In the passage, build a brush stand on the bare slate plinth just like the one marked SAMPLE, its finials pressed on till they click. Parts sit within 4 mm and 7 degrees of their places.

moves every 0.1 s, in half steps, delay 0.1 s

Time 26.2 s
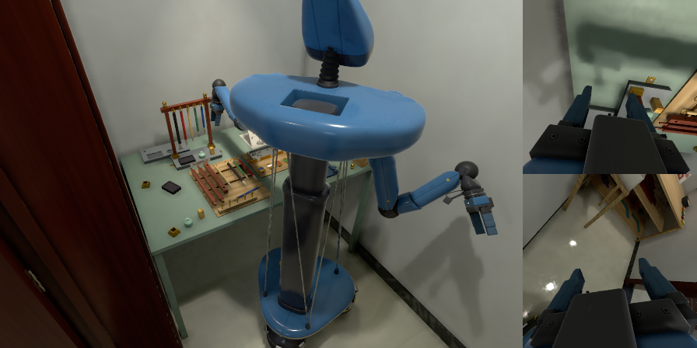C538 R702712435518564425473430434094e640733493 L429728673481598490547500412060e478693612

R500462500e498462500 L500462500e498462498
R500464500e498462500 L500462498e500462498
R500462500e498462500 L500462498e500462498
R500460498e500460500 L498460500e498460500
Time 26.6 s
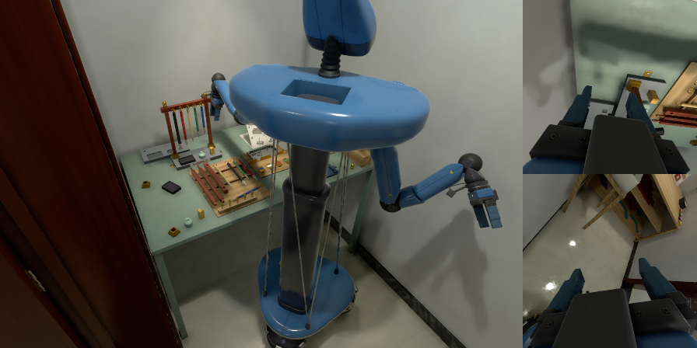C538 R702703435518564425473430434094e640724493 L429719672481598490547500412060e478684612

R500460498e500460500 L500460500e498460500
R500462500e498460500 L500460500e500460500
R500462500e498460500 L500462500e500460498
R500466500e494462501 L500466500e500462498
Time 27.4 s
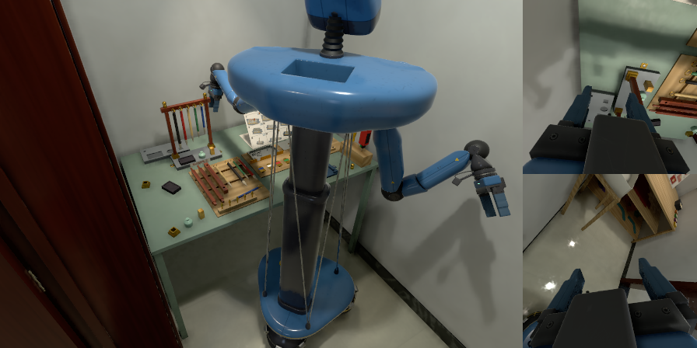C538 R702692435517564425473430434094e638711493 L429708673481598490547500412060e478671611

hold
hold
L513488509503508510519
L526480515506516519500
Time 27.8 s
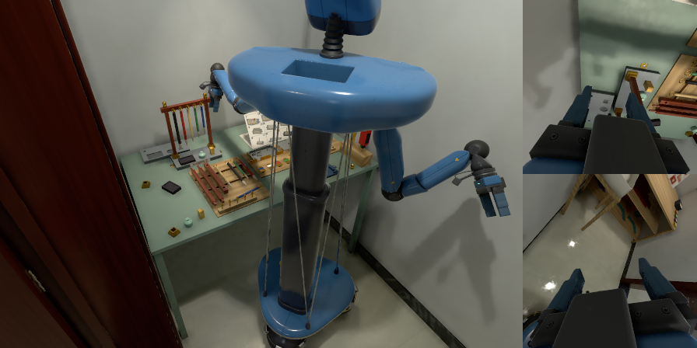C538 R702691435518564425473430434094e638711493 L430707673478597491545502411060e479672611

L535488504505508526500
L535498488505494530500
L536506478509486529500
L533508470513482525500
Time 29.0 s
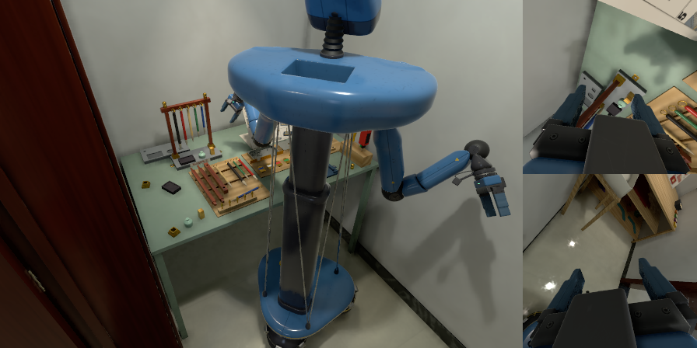C538 R702691435518564425473430434094e638711493 L452712653450585516565549442079e503706581

L536524462524488481500
R500500500 L538526466522488478500
L541526467519486474500
L543528469517486472500
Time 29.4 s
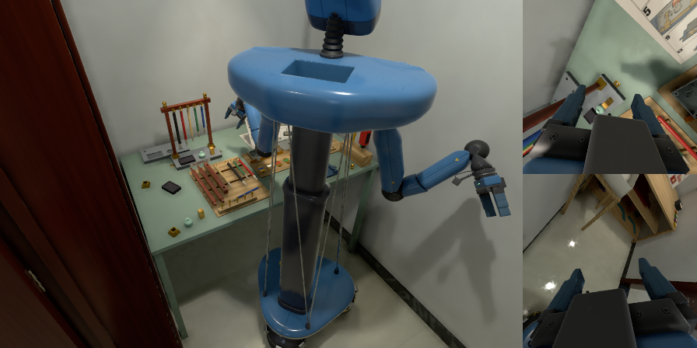C538 R702691435518564425473430434094e638711493 L461717645462589527578546458079e506711568

L545532471513486472500
L547532473511486471500
L550534474507484469500
L550536476503482470500
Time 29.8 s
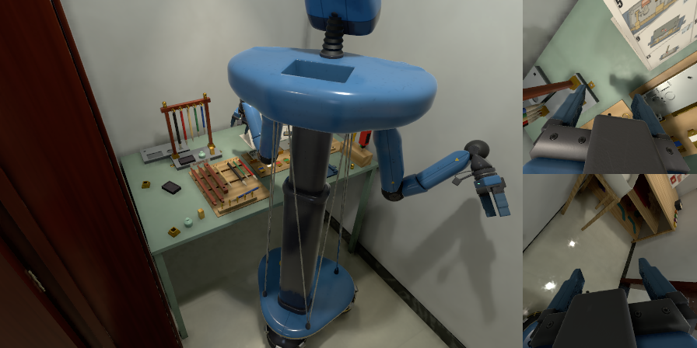C538 R702691435518564425473430434094e638711493 L471725639479593531591530471079e510713559

L552538480501480472500
L555540484497478474500
L555542490492476479500
L556542498490474483500
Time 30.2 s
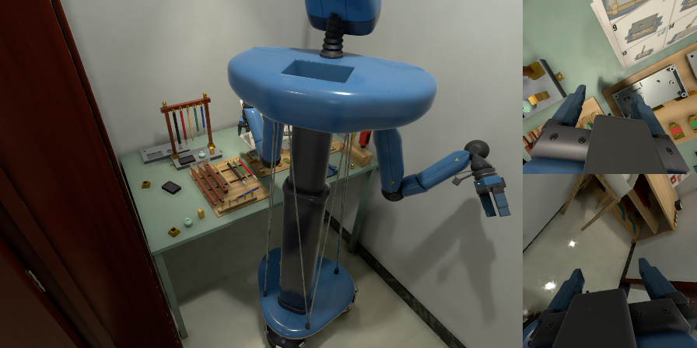C538 R702691435518564425473430434094e638711493 L483734636492596527599512487079e512714553

L558534514491472495500
L555524528492474505500
L535512522497484506500
hold
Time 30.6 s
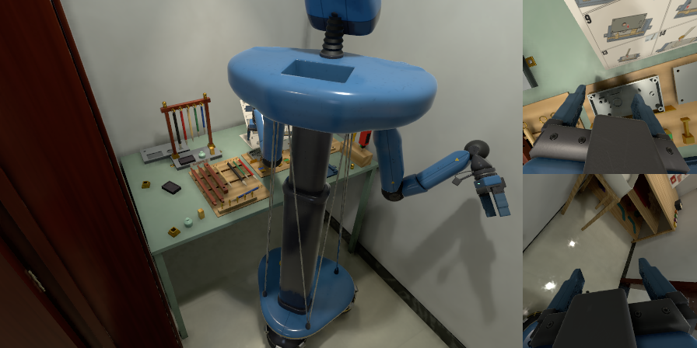C538 R702691435517564425473430434094e638711493 L494739640488597520599512505079e514714556

hold
L498500498
hold
B497503505
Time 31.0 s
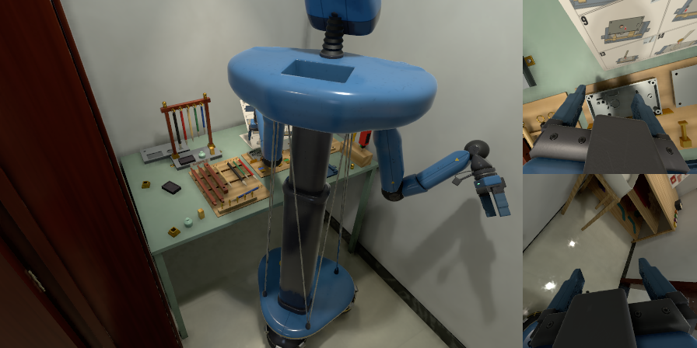C538 R702691435518564425473430434094e638711493 L494740640488597520599512505079e514714555

B493509515
B487516527
B482522537
B477527545
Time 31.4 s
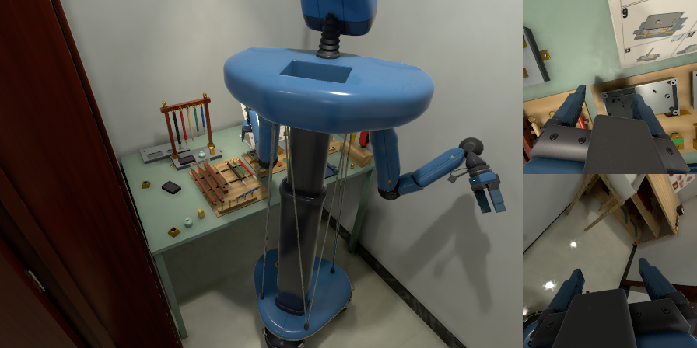C538 R700692444523564427479430432094e631711497 L477739632486597519599512512079e502714550

B473531552
B470534559
B468535563
B467536565
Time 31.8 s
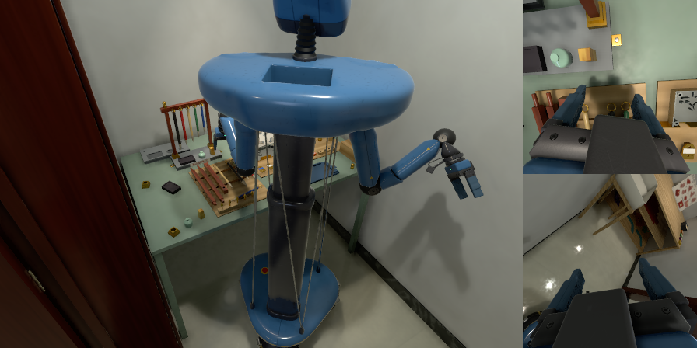C538 R690691461534564431489430429094e617711502 L441740613483597517596512527079e483714538

B467537565
B468536563
B470534559
B473531554
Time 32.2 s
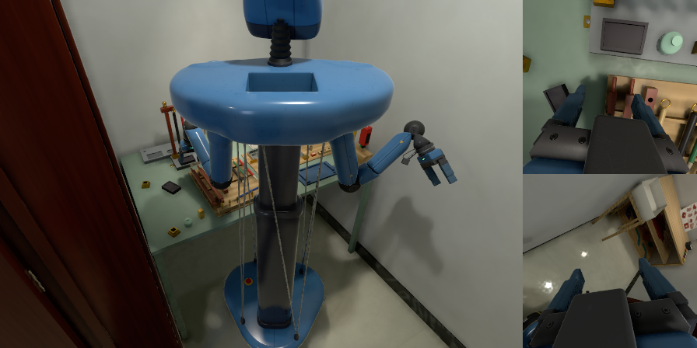C538 R673691482548564440504430429094e591711507 L397740577481597513588511547079e452714510

B477526547
B481521538
B487516527
B492510517
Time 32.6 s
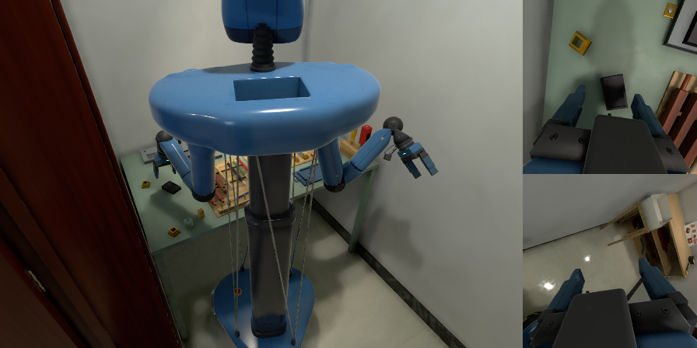C538 R663691492555564446513430430094e578711507 L377740553479597511581511557079e440714493

hold
hold
hold
hold
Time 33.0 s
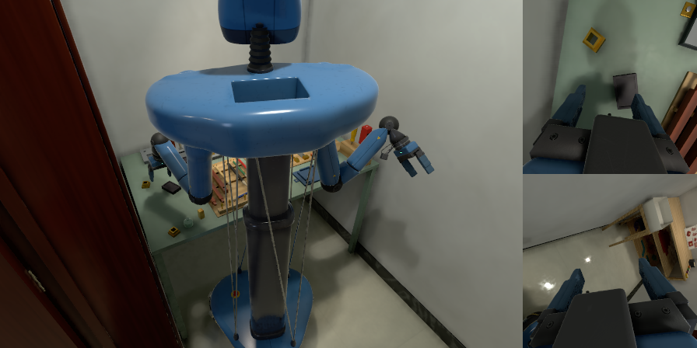C538 R662692494555564447514430430094e577711507 L376740551479597510581512558079e439714491

hold
hold
hold
hold
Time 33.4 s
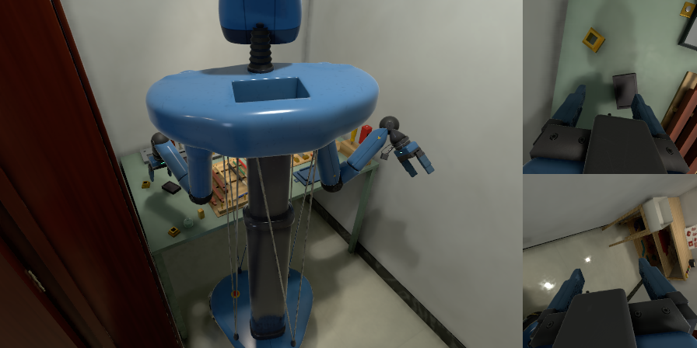C538 R662691493556564447514430430094e577711507 L376740551479597510581511558079e439714491

hold
L519492504504488500500
L535488508510474499500
L535492510514470498500
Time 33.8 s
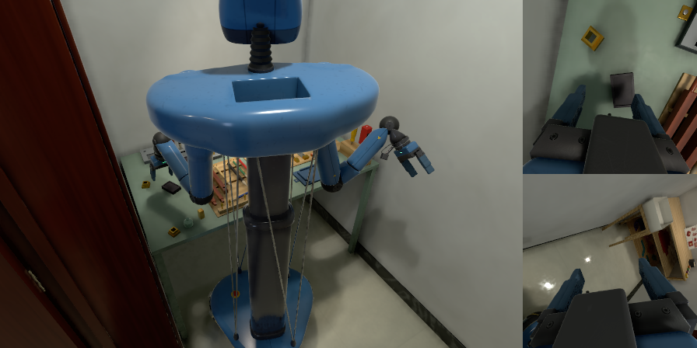C538 R662691494555564447514430430094e577711507 L380738552478597512575509566079e440714490

L531504511514472498500
L525526509510472497500
L517544508505474493500
L507542505504486496500
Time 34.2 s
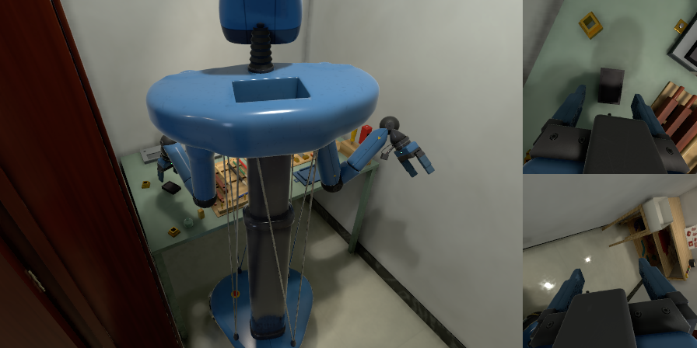C538 R662691494555564447514430430094e577711507 L385743554478596514559502581079e444714487

L500528502
L498514500
hold
hold
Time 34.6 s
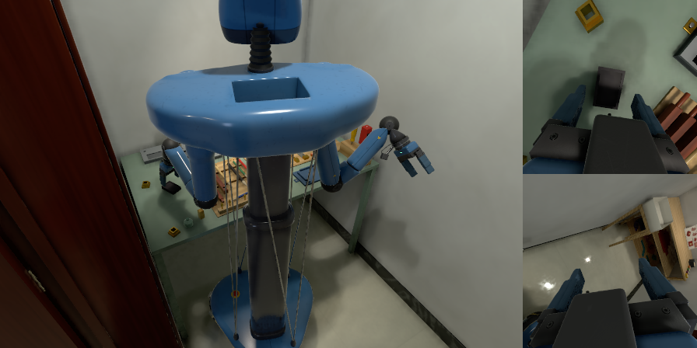C538 R662691494555564447514430430094e577711507 L385747555478596514558501582079e445715486

hold
hold
L498514500500498498500
L494530501
L494540503
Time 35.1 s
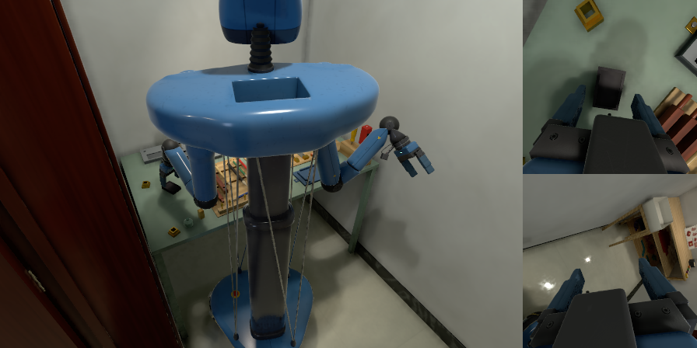C538 R662691494555564447514430430094e577711507 L385751555479597514557501582079e445715486

L496540502
L496534502
L496526500502500500500
L498514500
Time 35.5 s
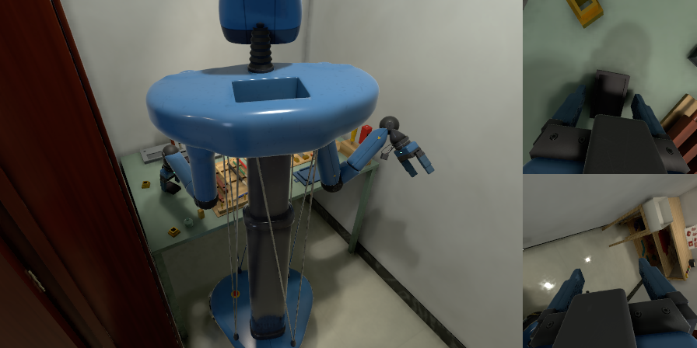C538 R662691494555564447514430430094e577711507 L384758555479597514557500582079e445715485

L500504500
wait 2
L500500500500500500460
L500500500500500500460
L500500500500500500460
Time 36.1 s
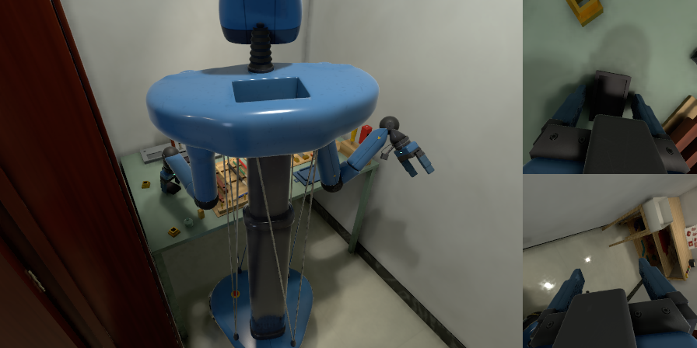C538 R662691494555564447514430430094e577711507 L384759555479597515557500582079e445715485

hold
L500498500500500500460
L500498500500500500460
L500498500500500500490
L500498500500500500490
L500498500500500500490
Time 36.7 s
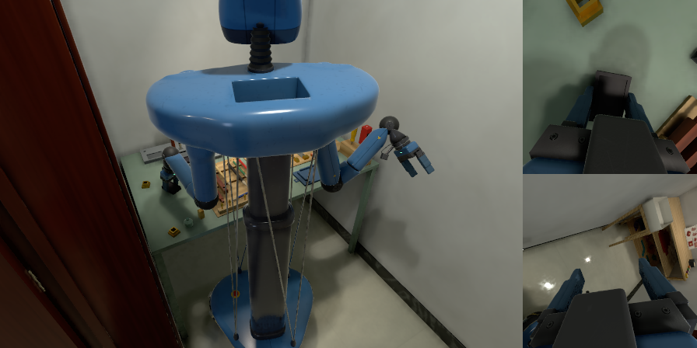C538 R662691494555564447514430430094e577711507 L384759555479597515557500582055e445715485

hold
L500494500
L500488500
L500474500
L500458500
L510446495500506500500
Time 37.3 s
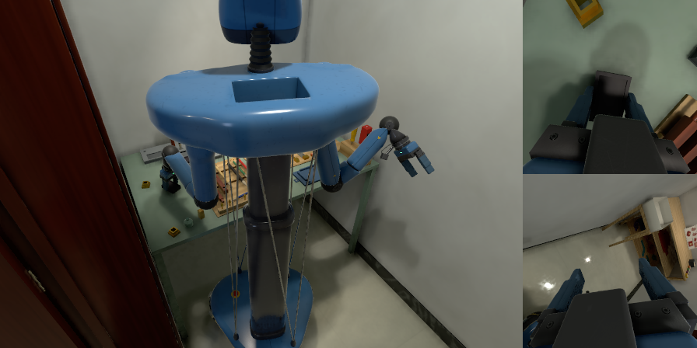C538 R662691494556564447514430430094e577711507 L384755555479597515557500582055e445715486

L529438485500516502500
L549446472500524504500
L565462467501526506500
L572484462500526504500
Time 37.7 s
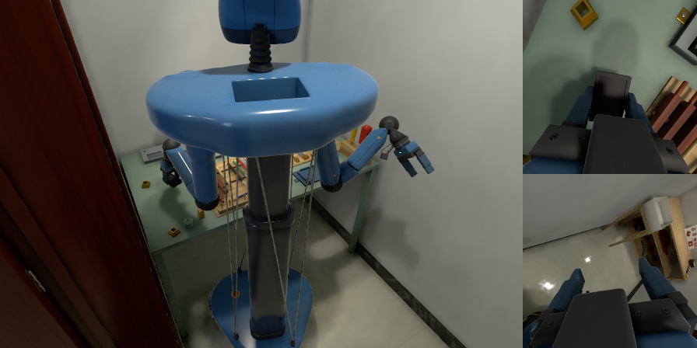C538 R662691494556564447514430430094e577711507 L390744552479596517566501576055e448715482

L572506462500528502500
L567530467498526498500
L557550472497520494500
L538558480497514492500
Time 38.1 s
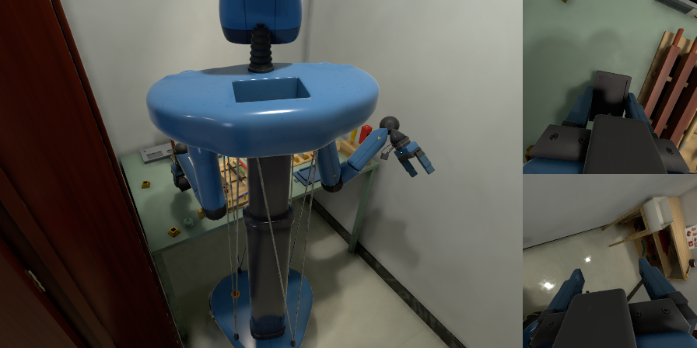C538 R662691494555564447514430430094e577711507 L407747544482596521581502559055e458712464

L515552490
L502538498
L500524500
L500514500
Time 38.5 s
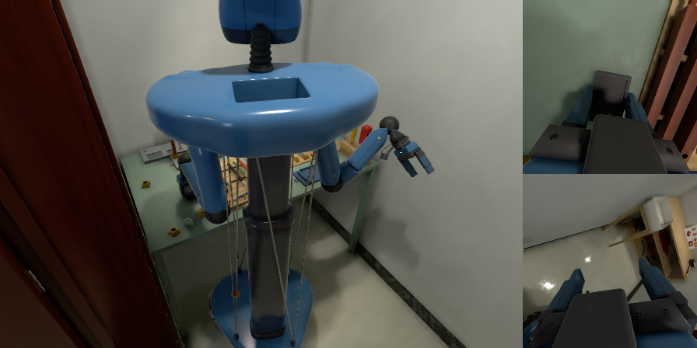C538 R662691494555564447514430430094e577711507 L410757542486597521583500556055e460711462

L500508498
hold
L500500500
hold
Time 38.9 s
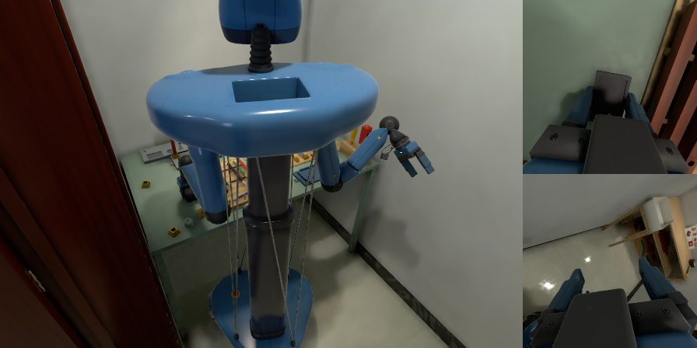C538 R662691494555564447514430430094e577711507 L410759542486597521583500556055e460711461

hold
L500500500500500500524
hold
hold
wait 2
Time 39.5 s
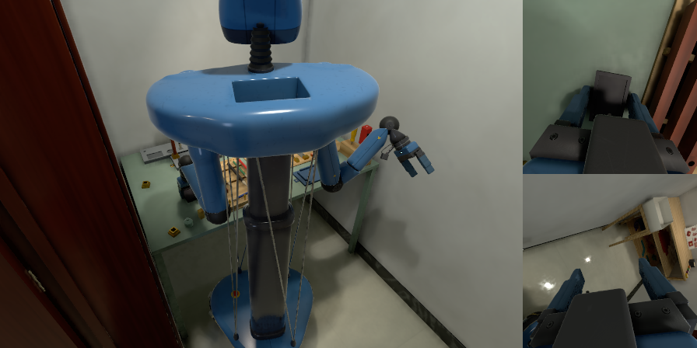C538 R662691494555564447514430430094e577711507 L410759542485597521583500556079e460711461

L500500500
L500496500
L500486500
L502464498
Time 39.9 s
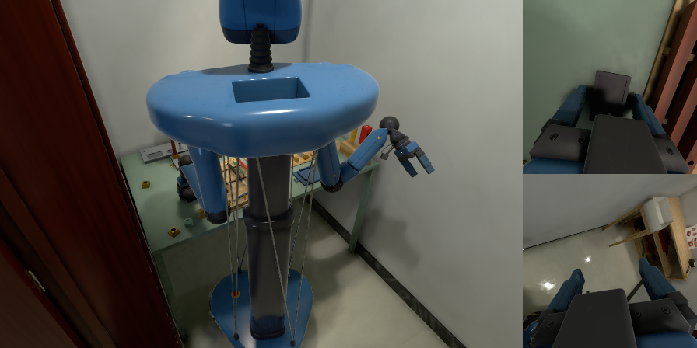C538 R662691494555564447514430430094e577711507 L410758542485597521583500556079e460711461

L505436491
L493422493498502502500
L466420498495506509500
L441430508495510513500
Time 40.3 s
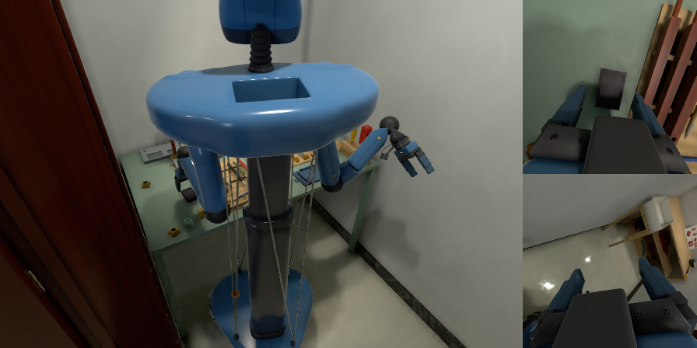C538 R662691494555564447514430430094e577711507 L409744540484597521584502555079e459711463

L424442520499512512500
L415456529501516510500
L413468536505520508500
L412478538509524505500
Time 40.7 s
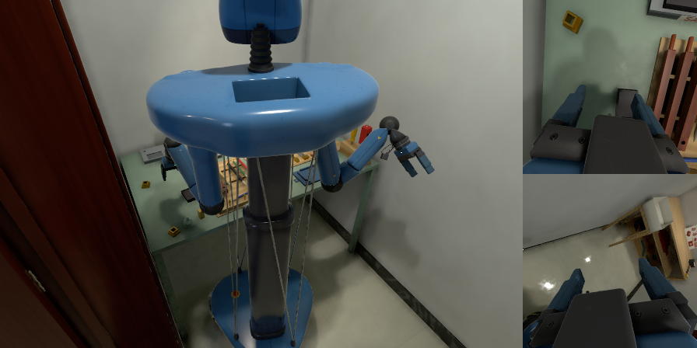C538 R662691494555564447514430430094e577711507 L390732547479595524590509543079e449715480

L412490540508524503500
L412502540506524501500
L411512536504524498500
L411518530499522492500
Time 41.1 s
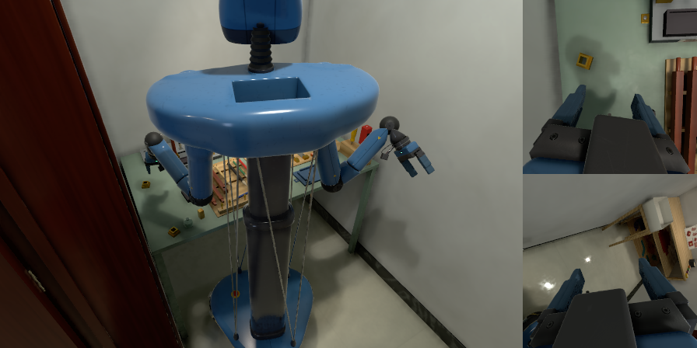C538 R662691494555564447514430430094e577711507 L370732555484593532596507526079e435713492

L412524526495518490500
L420536521491514491500
L431552518489508491500
L455554513489504493500
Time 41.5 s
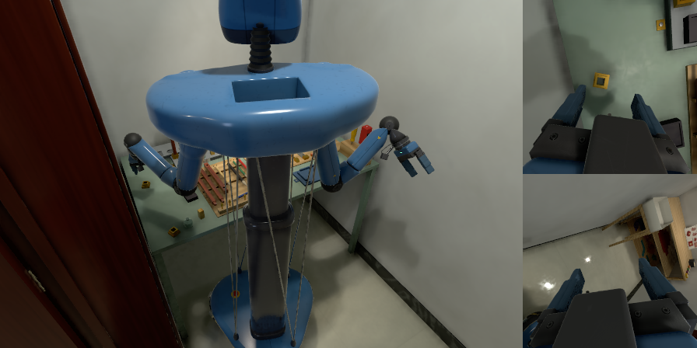C538 R662691494555564447514430430094e577711507 L354738559494596529599502515079e422709500

L481540506
L498522502
hold
hold
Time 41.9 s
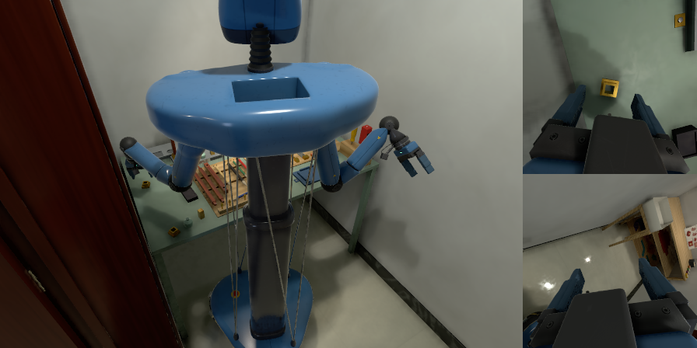C538 R662691494555564447514430430094e577711507 L350746561497597525599500514079e416707503

hold
hold
L498502500500500500473
L500504500
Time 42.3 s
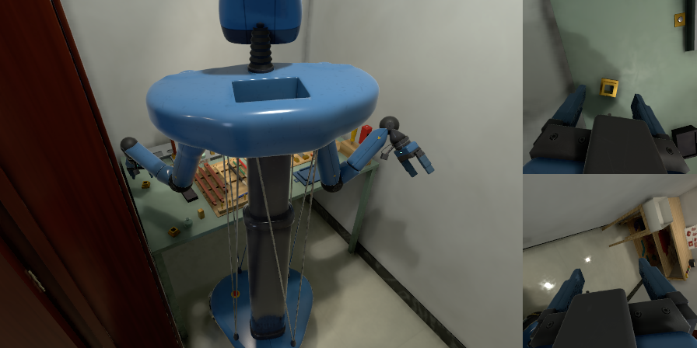C538 R662691494556564447514430430094e577711507 L350746561497597525599500514079e417707503

L500506502
L500508502
L498510502
L500514502
